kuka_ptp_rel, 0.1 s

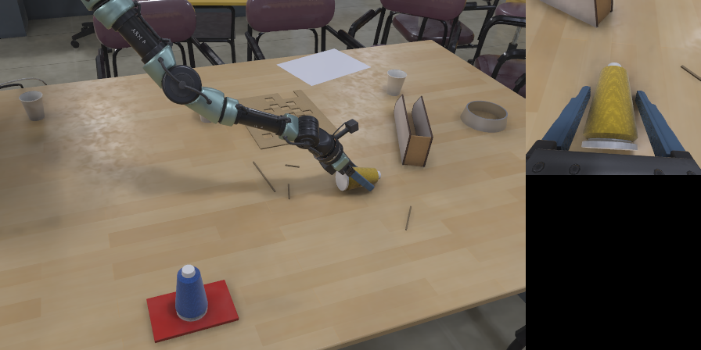R joints 43 36 -44 42 46 -29 152, 654 -196 21, 71 0 -70, -1 -100 -1, 65. Torso joints 672. Camera 60 -1050 784, 28 75 -60, 94 -33 3

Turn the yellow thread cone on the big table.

PTP_REL {A1 0.01, A2 0.04, A3 0.02, A4 -0.07, A5 0.15, A6 0.04, A7 -0.16}
GRIP(24.9)
